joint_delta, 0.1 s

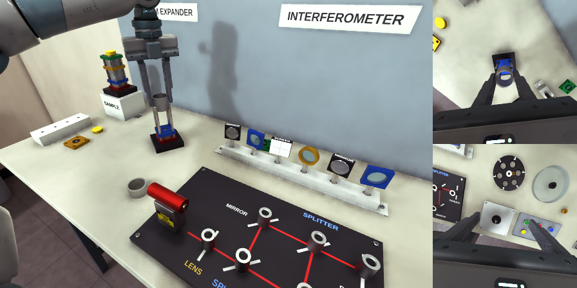R joints 6 133 21 117 140 -90 34, 365 -373 240, 0 0 -100, 0 -100 0, 128. L joints 128 52 -111 86 -68 101 -99, 600 412 155, 0 0 -100, 76 -66 0, 46. Torso joints 514. Base. Head 23 35. Camera 135 34 397, 76 32 -57, 39 -92 0

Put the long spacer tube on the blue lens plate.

R500500500501500500500500 L474517490536483461513494 B500500500
